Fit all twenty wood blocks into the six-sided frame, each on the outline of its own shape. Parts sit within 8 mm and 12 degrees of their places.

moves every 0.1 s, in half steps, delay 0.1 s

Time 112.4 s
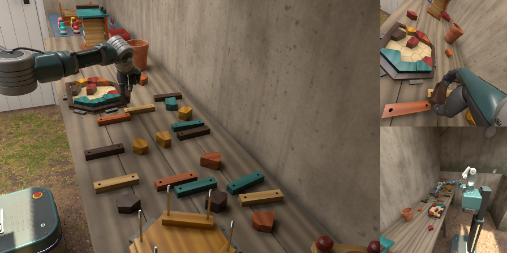C531 R440626523499600498504502600053t516511624i523581625m507578625r490542556l478542551e394573435

R393500580502496500500e510494514
R391502579500496500500e518500524
R391506579500494502500e526502533
R393506580e531500542
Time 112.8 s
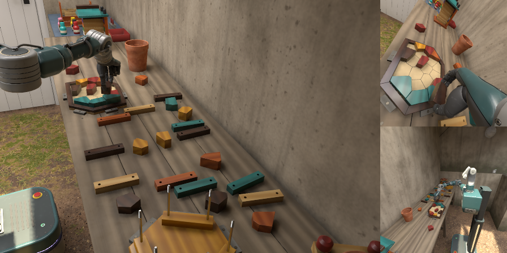C531 R417627539500600499501501600053t516511624i523581625m507578625r490543556l478542551e398572440

R396508578500496500500e535500553
R403508571500496500500
R415510561500496500500
R439514543
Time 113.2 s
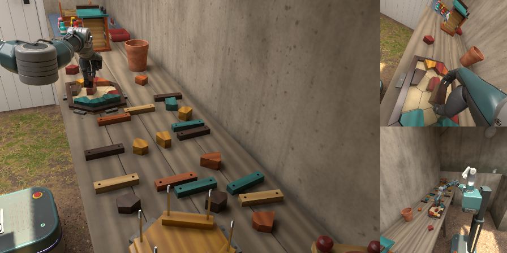C531 R397628555500600498497502600053t516511624i523581625m507578625r490543556l478542551e405573452

R462518528502498500500
R481518513
R491516504
hold
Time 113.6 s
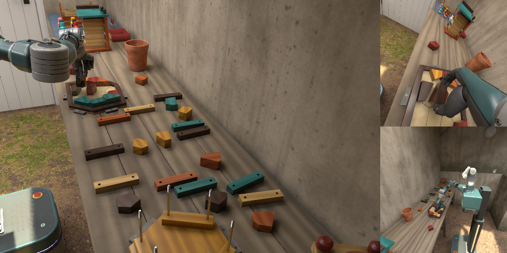C531 R390632560500600499496501600053t516511624i523581625m507578625r490543556l478542551e407575456

hold
hold
R498500502
R500504502
R497506504498500500500
